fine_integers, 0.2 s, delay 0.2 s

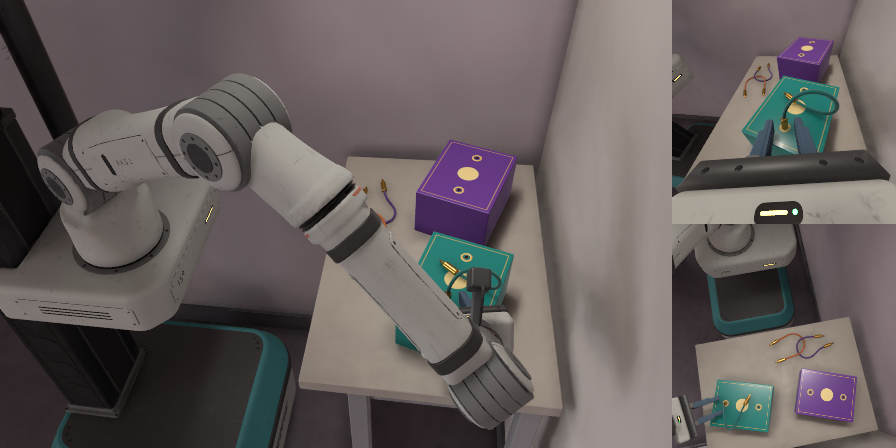R 616 -110 826, -16 85 -50, 98 18 0, 28. Camera 575 -630 1498, -15 69 -71, 99 15 -6
61568,-11030,82638,-14107,-16946,-8112,2828

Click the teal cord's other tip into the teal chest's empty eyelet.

62255,-12266,84330,-14716,-19754,-5414,2828
